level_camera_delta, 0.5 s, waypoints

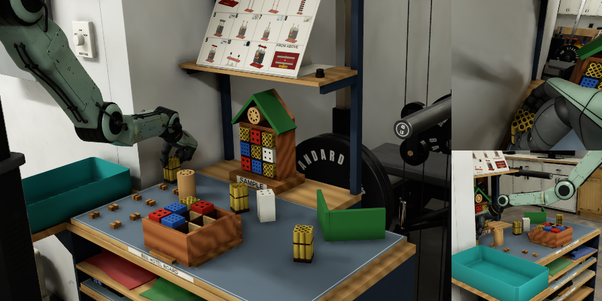R -218 676 1948, -36 87 35, 70 0 72, 39, tips 20 25 148, 31 83 149, 9 83 150, -13 49 73. Base. Camera 1473, -2 32 95, 100 6 0

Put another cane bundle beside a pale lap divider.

R508448451502499500485t501516497i499493499m500491497r500502495 B500500500
